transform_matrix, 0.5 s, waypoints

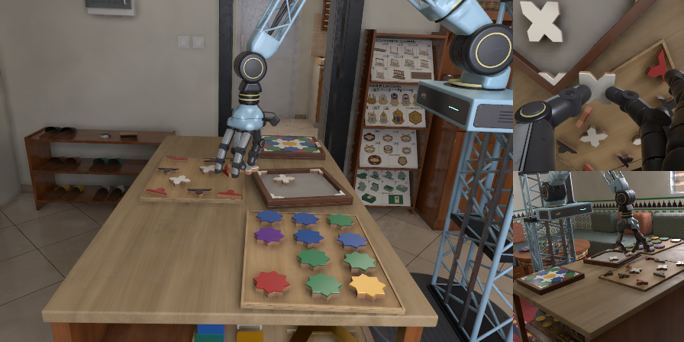R 713 50 84, 0 0 -100, 57 82 0, 18, tips 0 -22 175, 30 94 176, 0 19 178, -30 96 176. Base. Camera 680 1173 466, 0 -94 -34, -100 -2 4
matrix: -0.823 0.568 -0.002 0.713 0.568 0.823 0.005 0.050 0.004 0.002 -1.000 0.084; gripper: 0.018; thumb: 0.000 -0.022 0.175; index: 0.030 0.094 0.176; middle: 0.000 0.019 0.178; ring: -0.030 0.096 0.176
base: 0.000 0.000 0.000

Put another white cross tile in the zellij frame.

matrix: -0.840 0.542 -0.004 0.609 0.542 0.840 0.004 0.092 0.006 0.001 -1.000 0.082; gripper: 0.004; thumb: 0.000 -0.011 0.171; index: 0.030 0.094 0.177; middle: 0.000 0.000 0.170
